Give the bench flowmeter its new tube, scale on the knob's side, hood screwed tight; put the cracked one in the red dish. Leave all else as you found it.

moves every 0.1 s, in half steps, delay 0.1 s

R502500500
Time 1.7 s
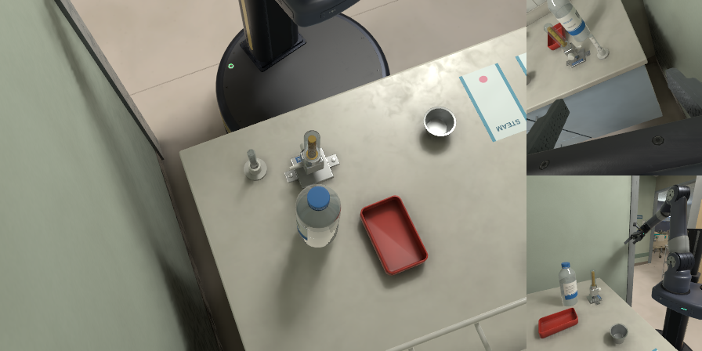C570 R428736431532555423405514470110e483663482

R507502493504500499500
R513506481510498498500
R526510467518498499500
R538514452526498499500
R548516442531498502500
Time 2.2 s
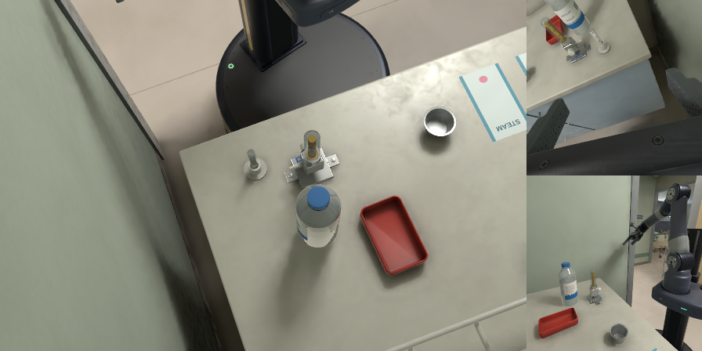C570 R432738426533562429406518471110e485662480

R552514440531498504500
R553510444530500509500
R551508446528502511500
R553504446523504514500
R553498447517504517500
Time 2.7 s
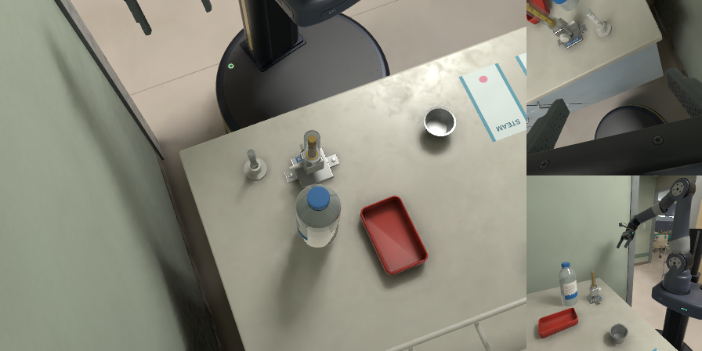C570 R446741411528581449405519476110e496660478

R554492449513504518500
R552488452510504519500
R554484451504504520500
R556480451499506518500
R560474452495506519500
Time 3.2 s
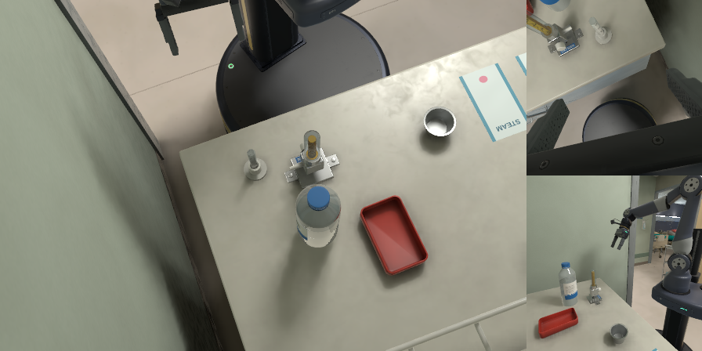C570 R460738397511589457402503482110e506659482

R564470452491504518500
R569464453487502517500
R573460454482500513500
R580454457477500510500
R585450462475498507500
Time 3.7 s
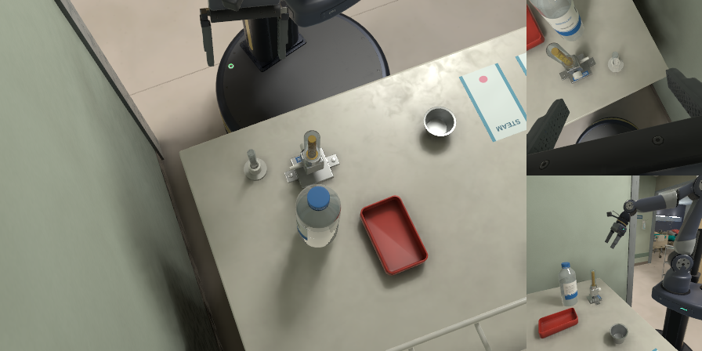C570 R479729384496584447402486485110e510660491

R586448468474496505500
R586448472472494501500
R575454478475494498500
R553466488483496497500
R530482495491498498500
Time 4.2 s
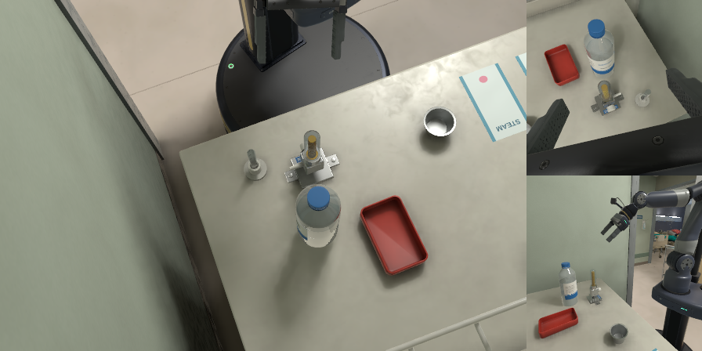C570 R500716377495570429403480486110e509661501

hold
hold
hold
hold
hold
R500514490510500500460
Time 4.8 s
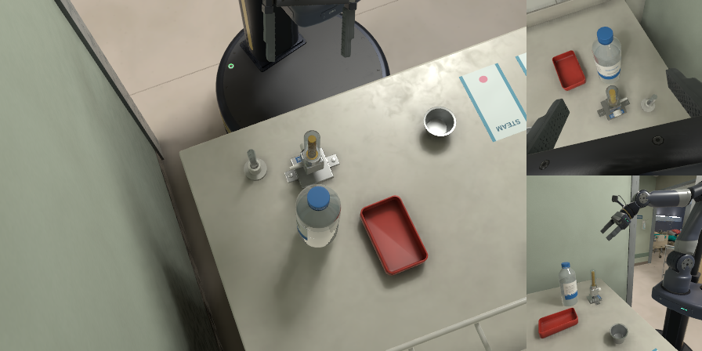C570 R502715377496568427403480486110e508661502

R500530480522500498460
R501552463540502495460
R502570455556502494460
R503582451564504494466
R502586453566504496500
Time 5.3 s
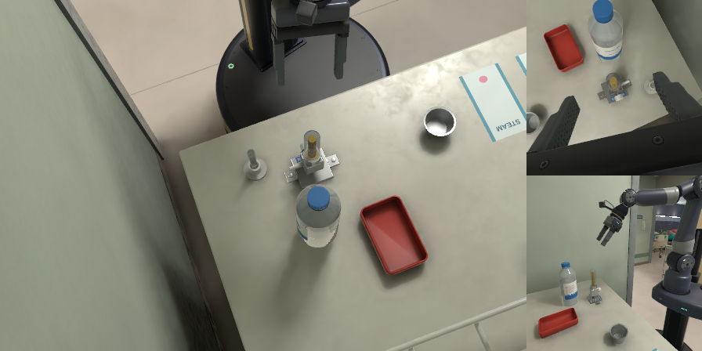C570 R503725370498586449402487482079e507659483

R502588465562504497500
R500582480550504497500
R501564492534502498500
R499542496518502499500
R500518502
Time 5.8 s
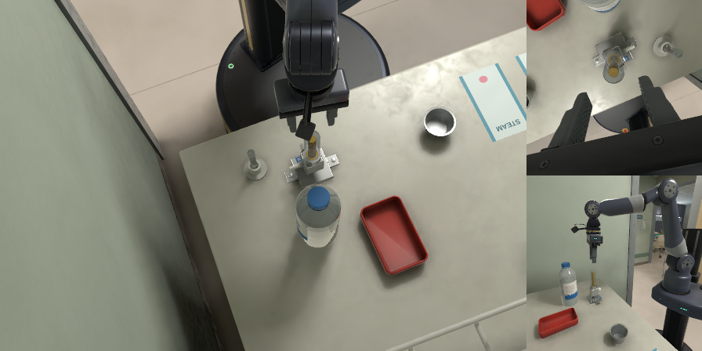C570 R503747362500600497402499482054e506668445

R500506502502500500500
hold
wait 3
R498498502
hold
hold
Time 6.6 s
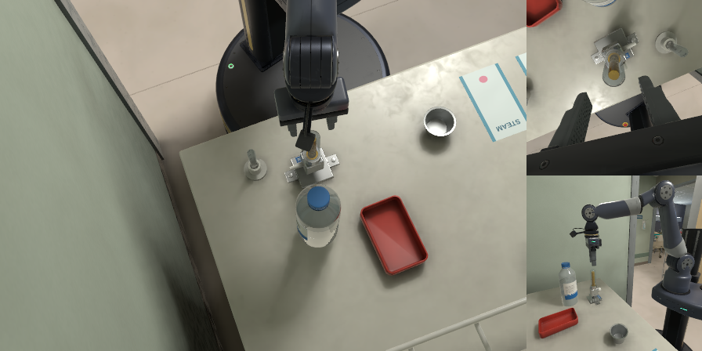C570 R503749362500600500402500483054e506669443

R500498502
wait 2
R500516500500500500489
R500534500
R500560498
R499580496
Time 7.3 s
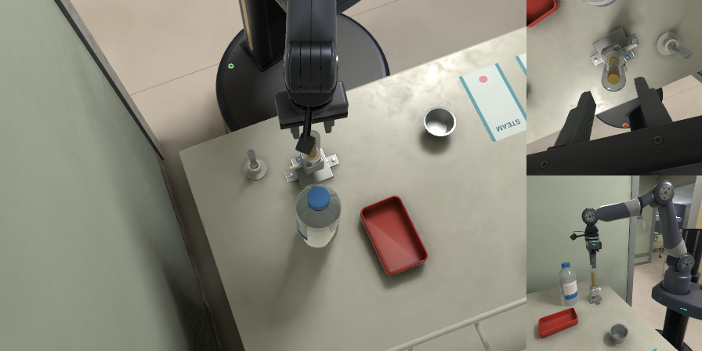C570 R503754362500600500402500483043e506669442

R502584498
R500574500
R500552502
R500530500498500500460
R500512502498500500460
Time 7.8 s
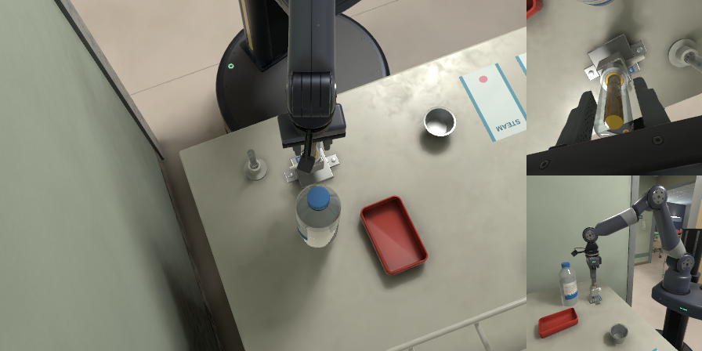C570 R503773361500600500402500483043e505673435

R500502502500500500460
R500498502500500500466
hold
R500498500
R500498500500492500500
R500498500500454500500
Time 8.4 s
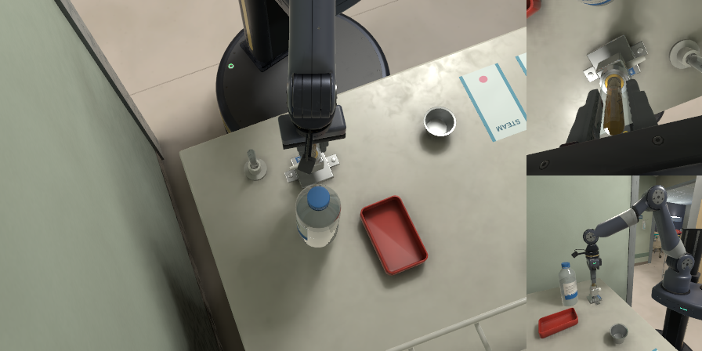C570 R503774361500600500402500483029e505674434

R500498500500412500500
R500498500500392500500
R500498500500388500500
R500498500498388500500
R500498500498388500500
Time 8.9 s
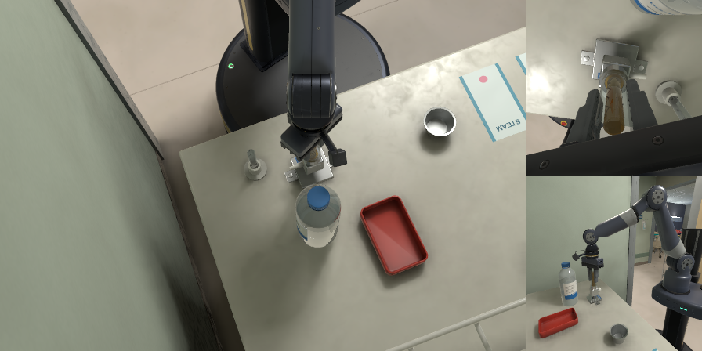C570 R503774361500600500439500420029e505674434

R500498500498388500500
R500498502498388500500
R500498502498390500500
R500498502498388500500
R500498502498390500500
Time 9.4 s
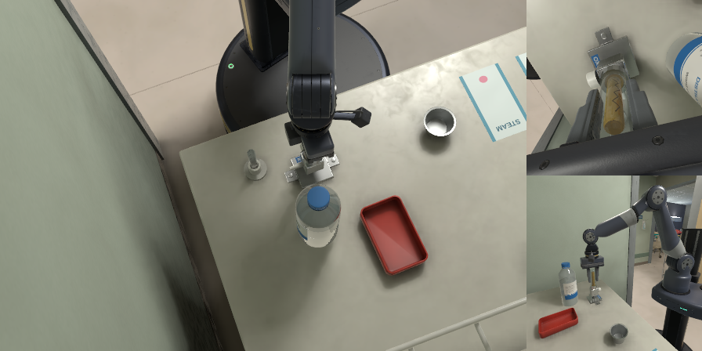C570 R503774361500600500538500408029e505674434

R500498502498390500500
R500498502498388500500
R500498502498388500500
R500498502498390500500
R500498502498388498500
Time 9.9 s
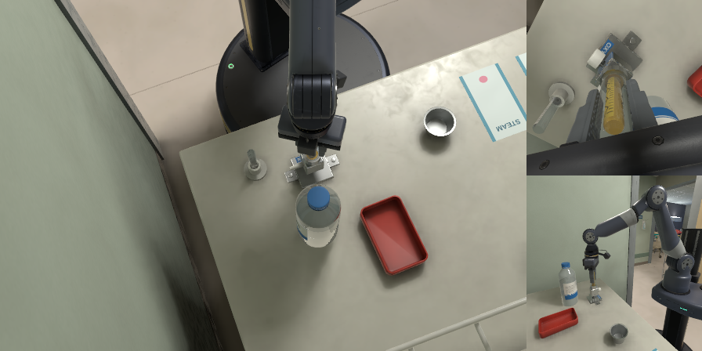C570 R503774361500600500599500485029e505674434

R500498502498388498500
R500498502500388498500
R500498502500390498500
R500498502500390498500
R500498502500390498500
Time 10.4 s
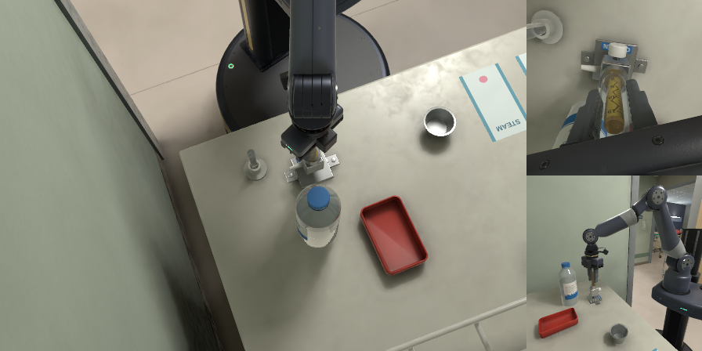C570 R503774361500600500562500578029e506674434

R500498502500388498500
R500498502500390500500
R500498502500390500500
R500498502500388498500
R500498502500390500500
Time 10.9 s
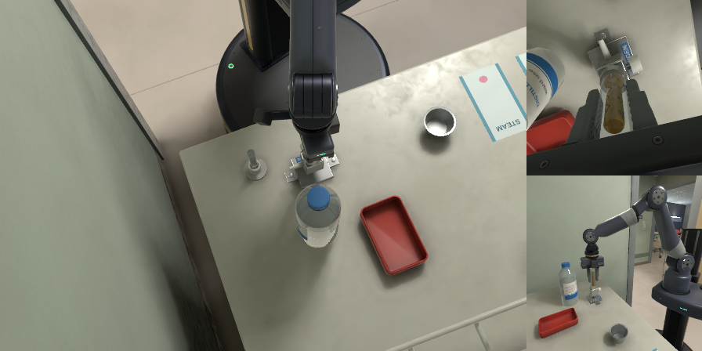C570 R503773361500600500464500593029e506673434

R500498500500390500500
R500498500500394500500
R500498500500436500500
R500498500500476500500
hold
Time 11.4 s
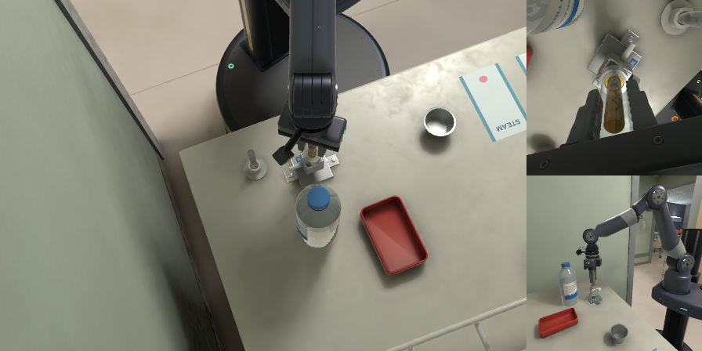C570 R503773361500600500405500531029e506673434

hold
R500498500500500500513
hold
hold
hold
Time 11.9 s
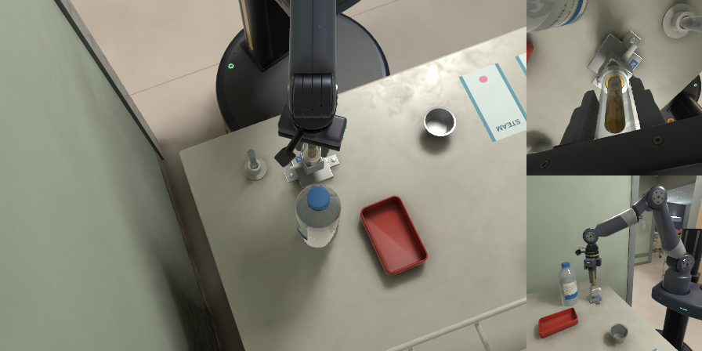C570 R503773361500600500404500529042e506673434

R498500502500510500500
R498500502500550500500
R500498502500594500500
R500498502500616500500
R500500502500618498500
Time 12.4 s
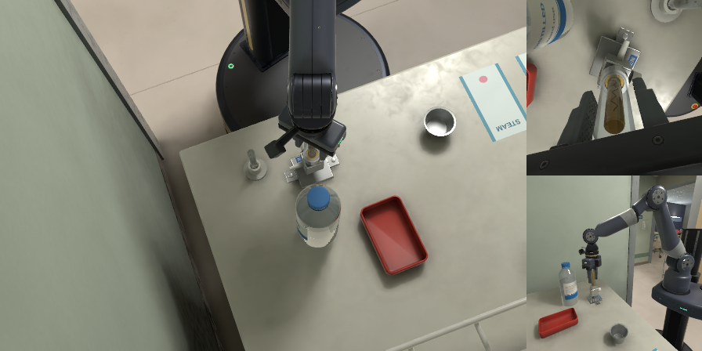C570 R503773361500600500421500561042e506673434

R498500502500620498500
R498498500500618500500
R500498500502620500500
R500500502502618500500
R500500502500618500500
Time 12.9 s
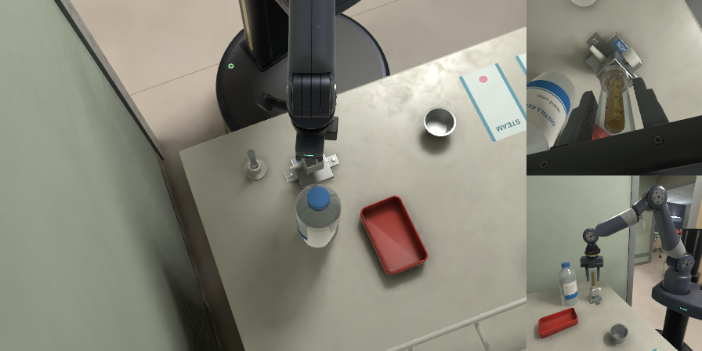C570 R503773361500600500520500598042e505673434

R500500502500620500500
R500498500500620500500
R498498500500620500500
R500498502500618500500
R500500502500618498500
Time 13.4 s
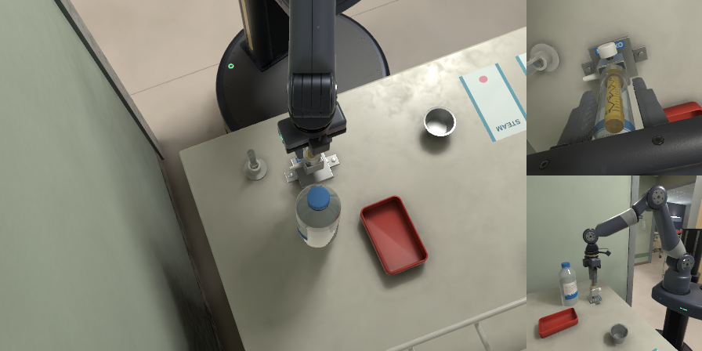C570 R503773361500600500597500525042e505673435

R500500502500620498500
R498498500502620500500
R500498500502620500500
R500500502500620500500
R500500502500620500500
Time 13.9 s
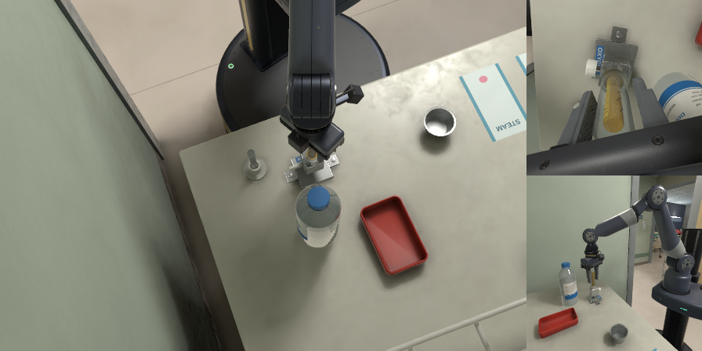C570 R503773361500600500565500424042e505674434

R500498502500610500460
R498498500500570500460
R498498502500526500462
hold
R500500500500492500500
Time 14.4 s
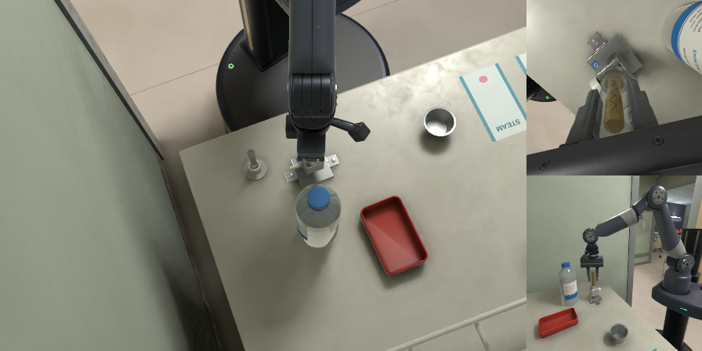C570 R503773361500600500495500400029e505673434

R500500500500450500500
R500500500498404500500
R500500500498384500500
R500500500500382500500
R500500500498380500500
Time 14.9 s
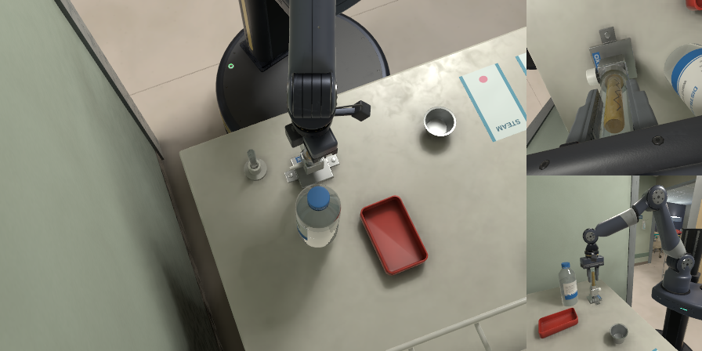C570 R503773361500600500550500414029e505673434

R500500500498380500500
R500500500498382500500
R500500500498380498500
R500500500500380498500
R500500500500380500500
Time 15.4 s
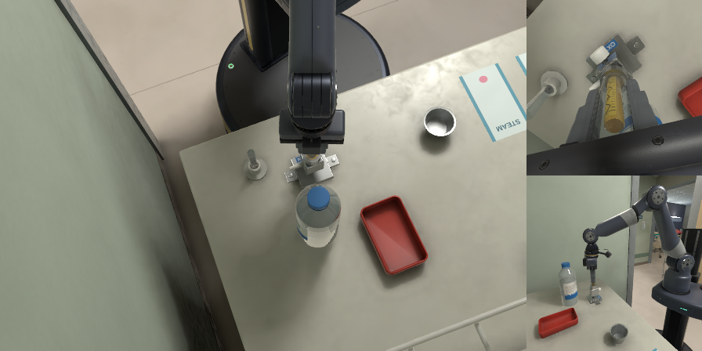C570 R503773361500600500600500507029e505673434

R500500500500382498500
R500500500500382498500
R500500500500380498500
R500500500500382498500
R500500500500380498500
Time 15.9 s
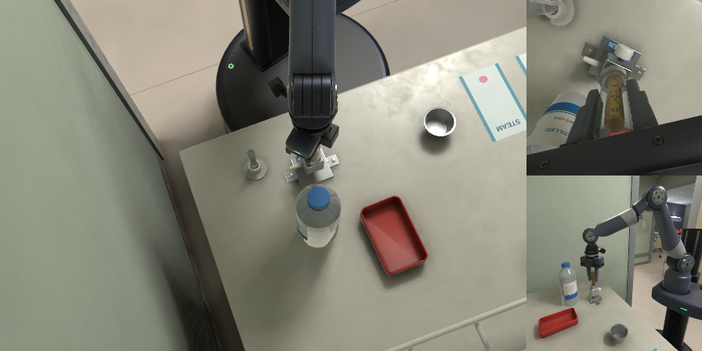C570 R503773361500600500537500593029e505674434

R500500502500380498500
R500500502500382500500
R500500502500380500500
R500500502500380498500
R500500502500388500500
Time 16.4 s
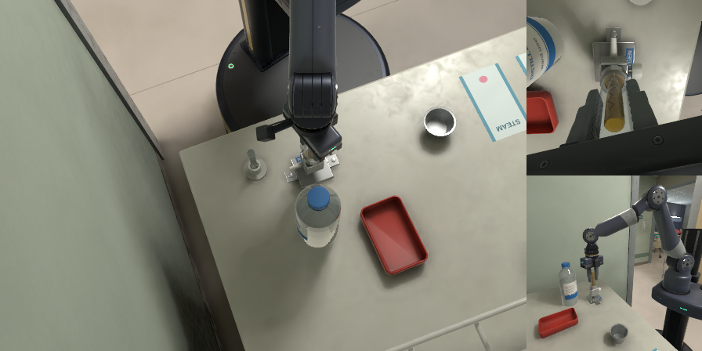C570 R503773361500600500433500574029e506673435

R500500502500432500500
R500500502500474498500
hold
hold
R500500502500502500513
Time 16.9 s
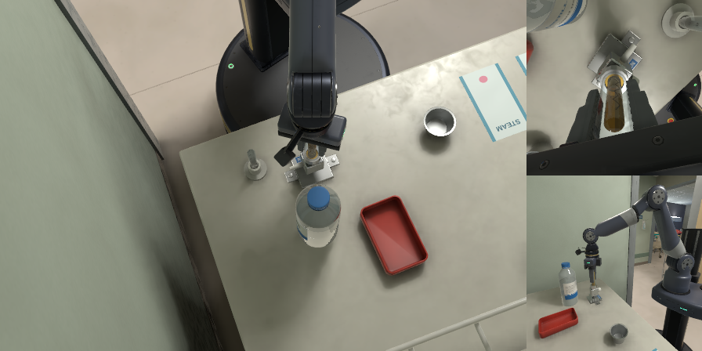C570 R503773361500600500404500529029e506673435

hold
hold
hold
R500498500500508498500
R500498500500548498500
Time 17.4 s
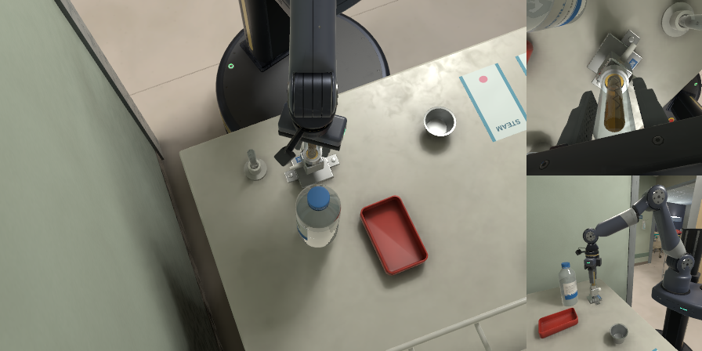C570 R503773361500600500404500529042e506673435

R498500500500594500500
R498500502500616500500
R500498502500620500500
R500498500500620500500
R500500500502618500500
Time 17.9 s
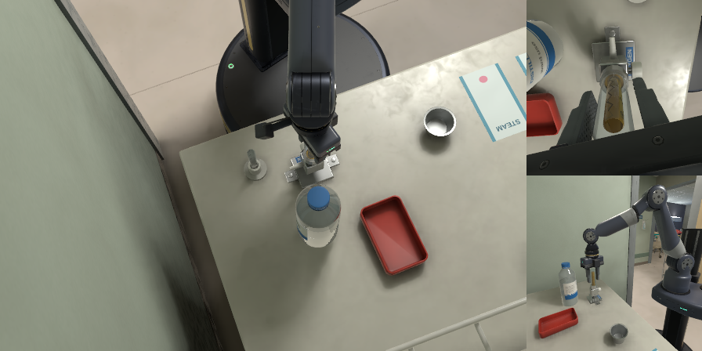C570 R503773361500600500455500589042e505673435

R500500502502618500500
R498498502500618500500
R500498502500618500500
R500500502500620500500
R500500500500620500500
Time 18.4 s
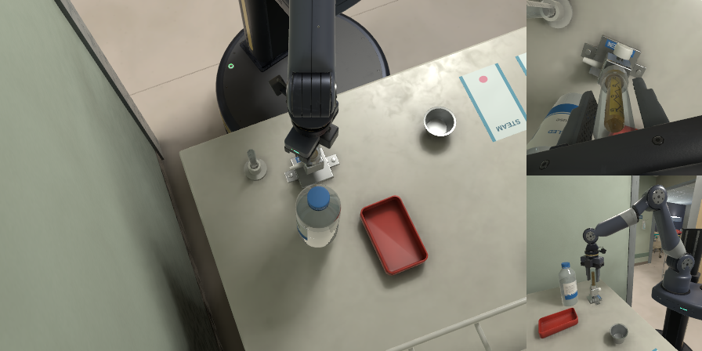C570 R503773361500600500560500580042e505673435

R498498500500620500500
R500498502500618498500
R500500502500618498500
R498500502500618500500
R498498500500620500500
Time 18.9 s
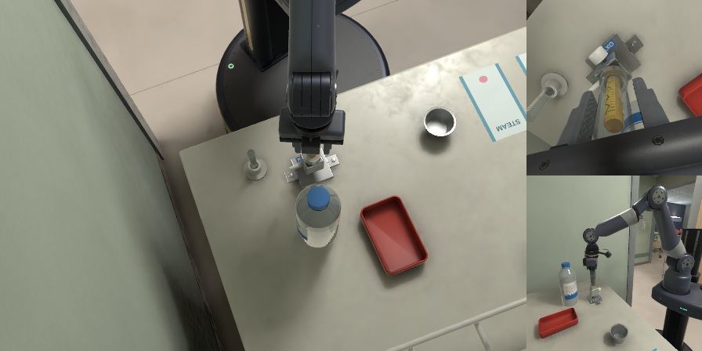C570 R503773361500600500598500482042e505673435

R500498500500620500500
R500498500500622498500
R500500502500620498500
R500500502500612500460
R500500502500570500460
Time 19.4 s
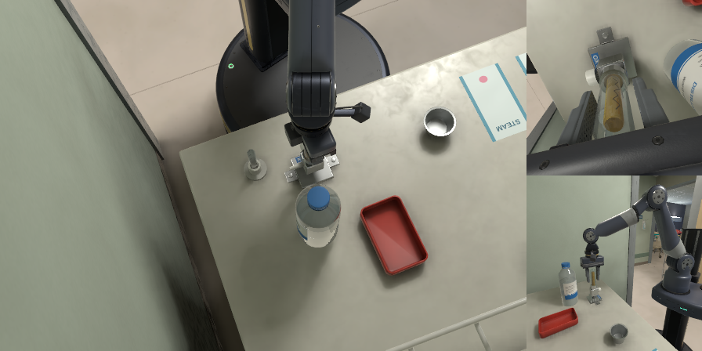C570 R503773361500600500526500403042e505673435

R500498502500524500461
hold
R498498500500490500500
R498498500500450500500
R498498500498406500500
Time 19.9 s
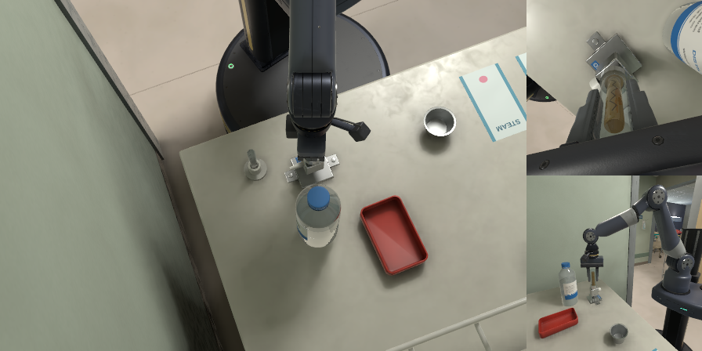C570 R503773361500600500497500400029e505673435

R500498500500384500500
R500498500500382500500
R500498500498380500500
R500498500498378500500
R500498500500378500500
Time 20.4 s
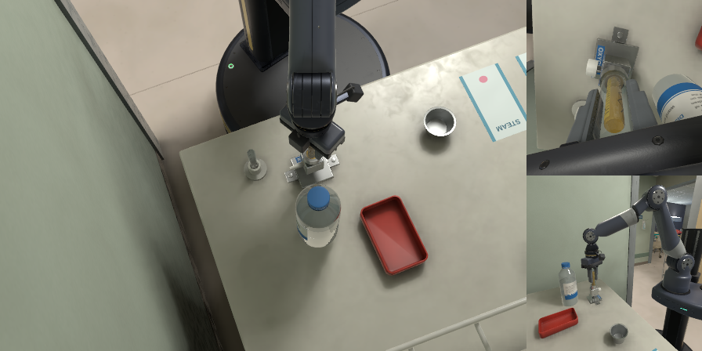C570 R503773361500600500582500443029e505673435

R500498500498380500500
R500498500498380500500
R500498500500380500500
R500498500498378498500
R500498500498380498500
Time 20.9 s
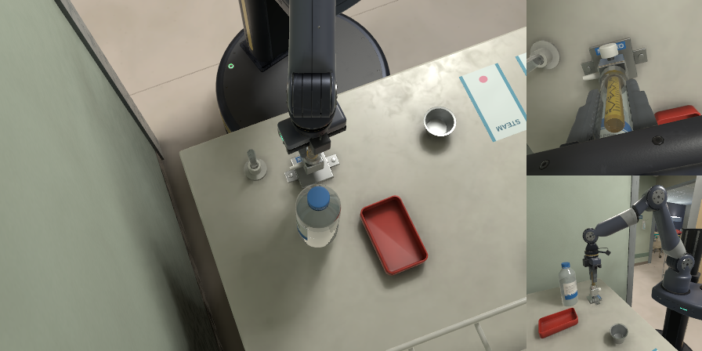C570 R503773361500600501587500550029e505673434

R500498500500380500500
R500498500500382500500
R500498500498382498500
R500498500498380500500
R500498502498378500500
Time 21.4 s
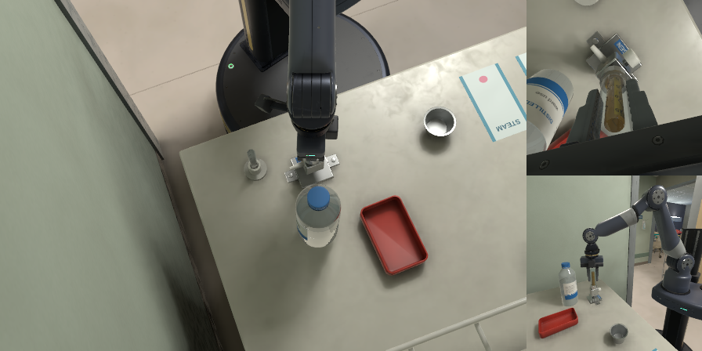C570 R503773361500600500494500600029e505673435

R500498502500380498500
R500498502500380500500
R500498502498388500500
R500498502500430498500
R500498502500474500500
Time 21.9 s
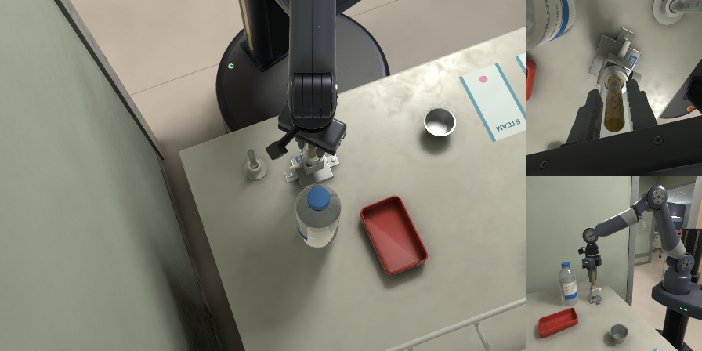C570 R503773361500600500408500540029e506673435

hold
hold
R500498502500500500513
hold
hold
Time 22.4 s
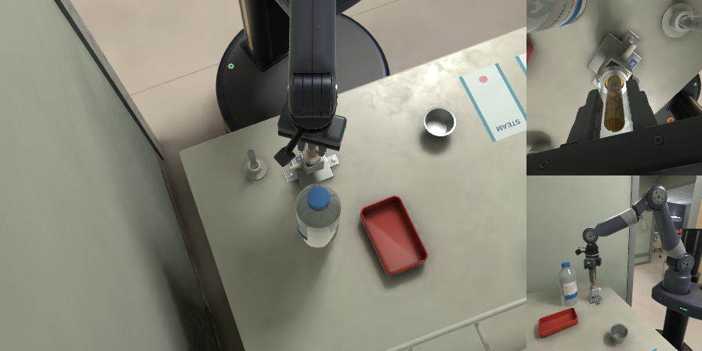C570 R503773361500600500404500529031e506673435

hold
R498500500500508498500
R498500500500550498500
R500498502500594500500
R500498502500616502500
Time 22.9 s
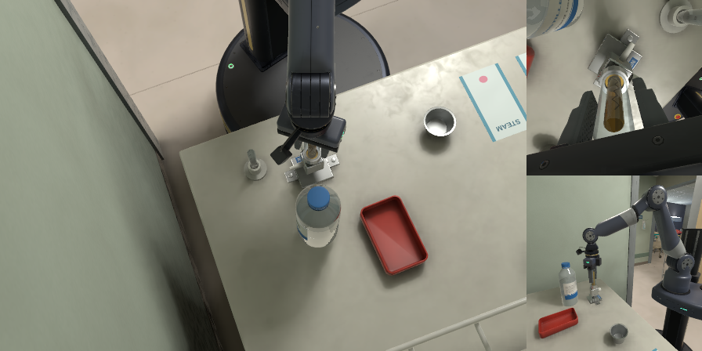C570 R503773361501600500410500543042e505673435

R500500502500618500500
R500500500500620500500
R500498500500618500500
R500498502500618500500
R498498502500620500500
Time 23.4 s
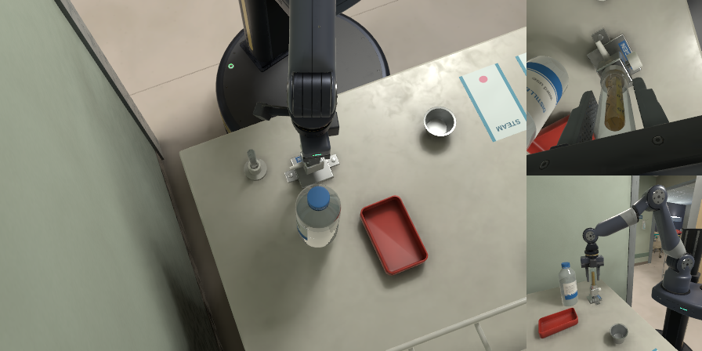C570 R503773361500600500497500600042e506673435

R498500502500618498500
R500500500500620498500
R500498500502620500500
R500498502502618500500
R500500502500618500500
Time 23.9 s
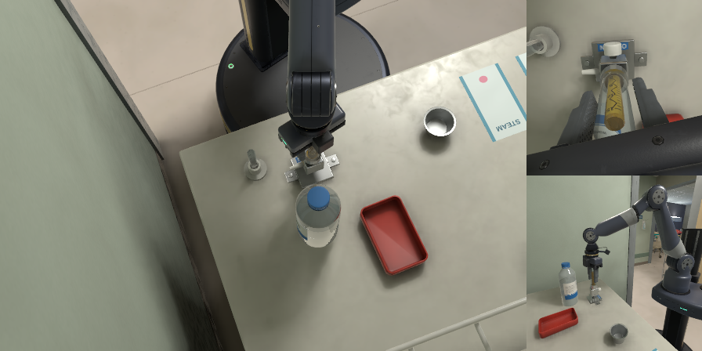C570 R503773361500600500589500545042e505673435

R500500502500620500500
R500500502500618500500
R498498500500620498500
R498498500500620498500
R500498502500620500500
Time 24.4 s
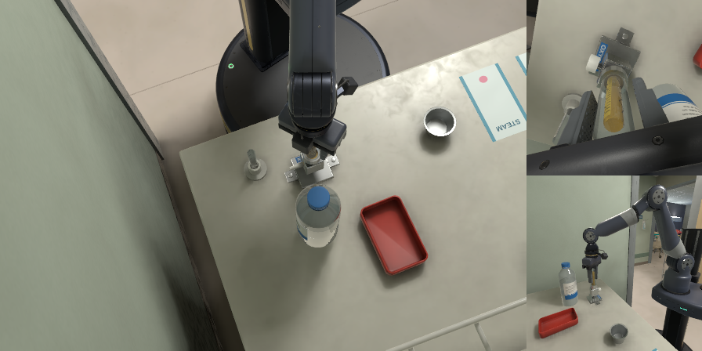C570 R503773361500600500580500440042e505673435

R500500502500618500500
R500500502500610500460
R498498500500570500460
R500498500500526500464
hold
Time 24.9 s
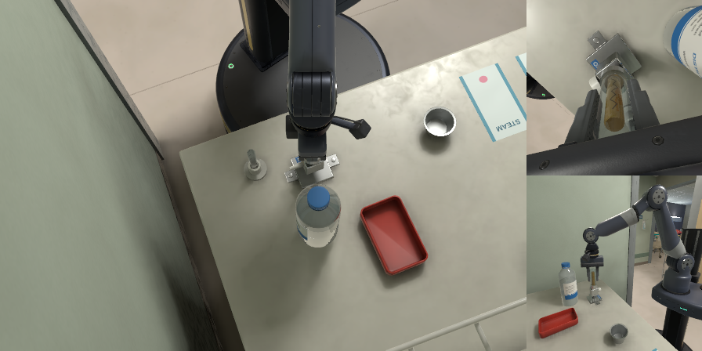C570 R503773361500600500497500400030e505673435

R500498500500492500500
R500498500500450500500
R500498500498406500500
R500498500500384500500
R500498500500382500500
